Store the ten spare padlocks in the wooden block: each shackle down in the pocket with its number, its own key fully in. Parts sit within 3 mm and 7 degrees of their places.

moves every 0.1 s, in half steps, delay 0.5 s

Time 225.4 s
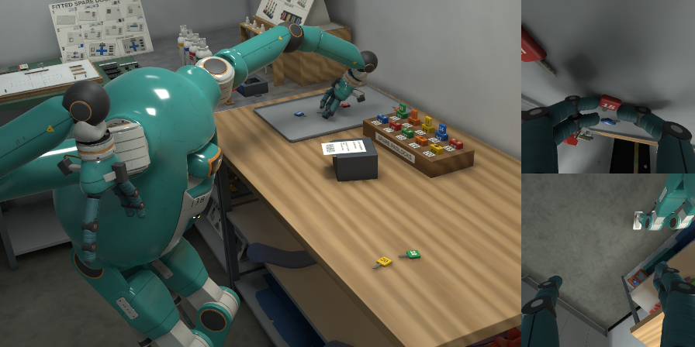C526 R427640489500600500534500594126t500425646i512574647m488574647e361617497 L538700764440577521490519402020t500519630i512481631m488483631e511624724

L503484496502500499500m500502500
L513470485504498494500
L526460466504496485500t500499500m500500501
L544458444506494475500
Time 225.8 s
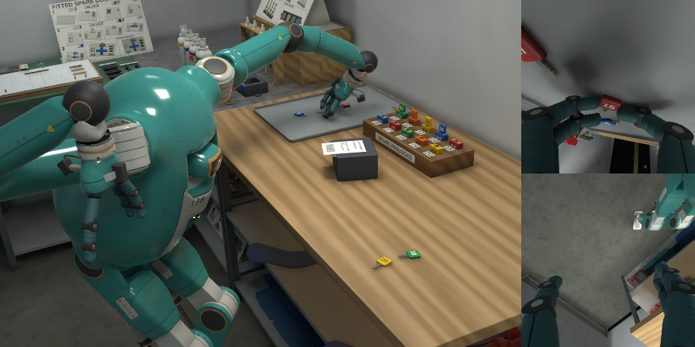C526 R427640489500600500534500594126t500425646i512574647m488574647e361617497 L538700764440577521490519402019t500519629i512482630m488485630e511624724

L560460425509492467500i500503499
L571462411510488460500
L576464407509486458500
L576466404506486457500
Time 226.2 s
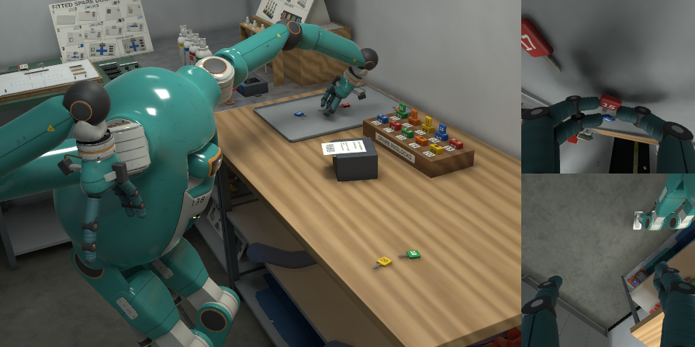C526 R427640489500600500534500594126t500425646i512574647m488574647e361617497 L539697762441578522490520403018t500519629i512482631m488486629e510621725

L575466405506486457500
L573466406506486455500
L575466405504486456500
L576468404502486457500e521486479
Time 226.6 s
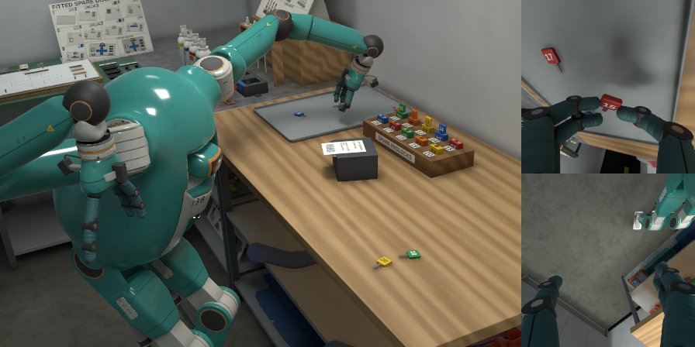C526 R427640489500600500534500594126t500425646i512574647m488574647e361617497 L552688747460588524502527404018t500519630i512482631m488486630e504614728

L576468404501486455500
L575468405500486453500
L574470408499488456500
L576468407497488455500
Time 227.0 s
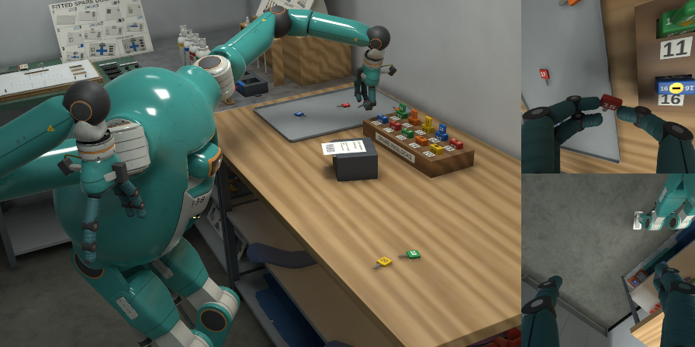C526 R427640489500600500534500594126t500425646i512574647m488574647e361617497 L571680724493596528524528407018t500519630i512482631m488486630e505612726

L575470405497488455500
L575470405495488456500t500497499i500503499
L576470407494488454500e541494447
L573474410493490457500
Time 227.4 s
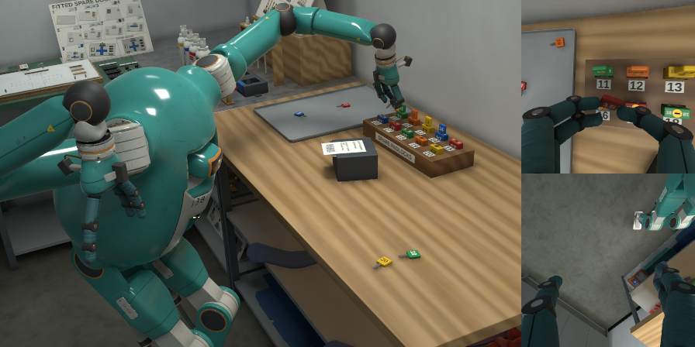C526 R427640489500600500534500594126t500425646i512574647m488574647e361617497 L589673703522593529542518411018t500519630i512482631m488486630e512610720

L566482416494492459500
L553510433494494468500i500504499m500501500
L538536453495496476500t500497498
L520554477t500496498i500505498m500502499
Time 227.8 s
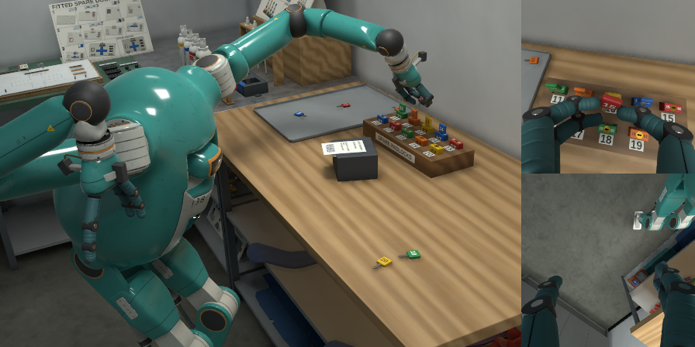C526 R427640489500600500534500594126t500425646i512574647m488574647e361617497 L604666684546584530552502414018t500519630i512482631m488486630e519610712

L505564491t500497498m500501499
L499550498499500498500t500498499i500504498m500499500
L498530501
L498514501
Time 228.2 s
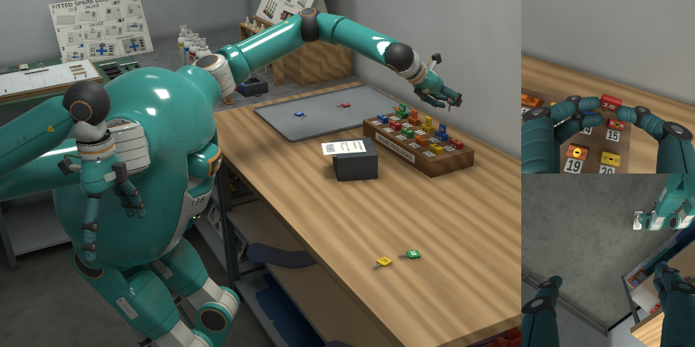C526 R427640489500600500534500594126t500425646i512574647m488574647e361617497 L620664665568567530555481419017t500519630i512482631m488486630e529612698

hold
hold
hold
hold
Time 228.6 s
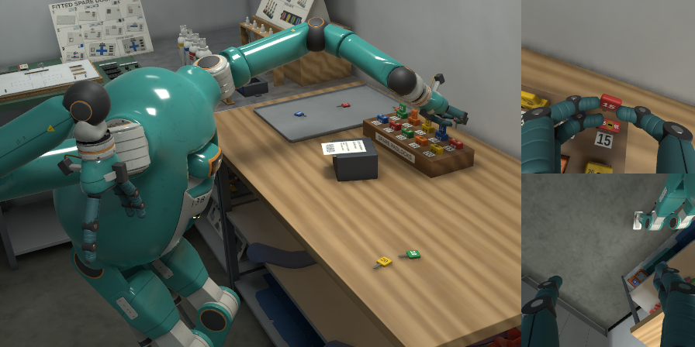C526 R427640489500600500534500594126t500425646i512574647m488574647e361617497 L622675663570565530555478419017t500519630i512482631m488487629e531616697

L499502494
L498504486502498499500
L497508475504498498500
L495510471504498498500e513500472
L497508479503498501500
L499504489
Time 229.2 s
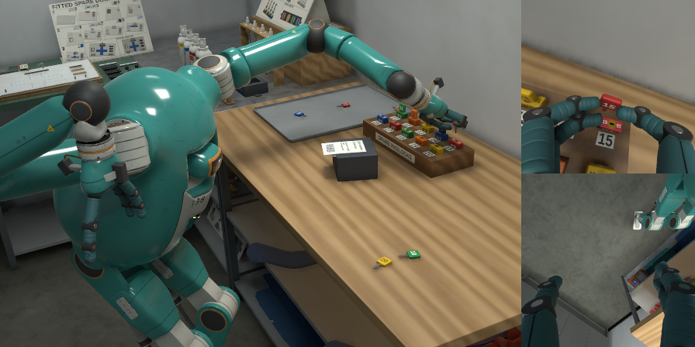C526 R427640489500600500534500594126t500425646i512574647m488574647e361617497 L621677663570564530555478419017t500519630i512482631m488486630e531617696

hold
L500502500
hold
hold
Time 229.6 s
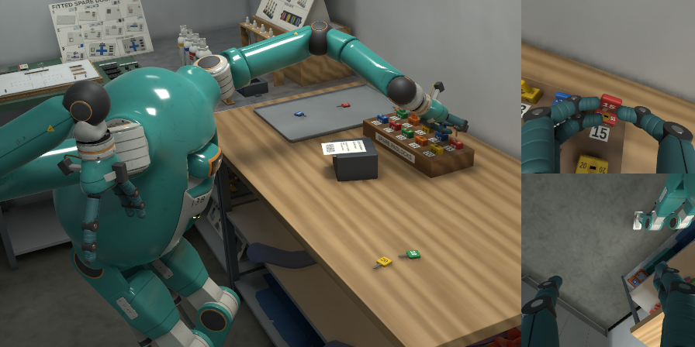C526 R427640489500600500534500594126t500425646i512574647m488574647e361617497 L621678658571563532555479419017t500519630i512482631m488486630e533618693

hold
L500502500
L500506500501498497500
L499508498
L499510498
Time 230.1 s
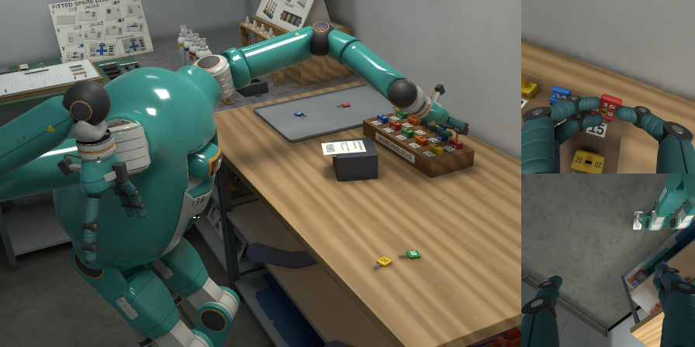C526 R427640489500600500534500594126t500425646i512574647m488574647e361617497 L621679657570564533556480420017t500519630i512482631m488486630e534618691

L500510500
L501510502
L501510502
L500510500500502500500
L500510500
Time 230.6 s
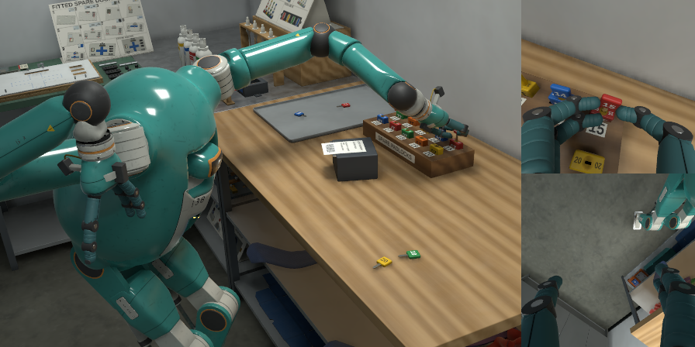C526 R427640489500600500534500594126t500425646i512574647m488574647e361617497 L621680657570563533556479420017t500519630i512482631m488486630e534619690

L499510503
L499510503
L501510502500502500500
L500508500
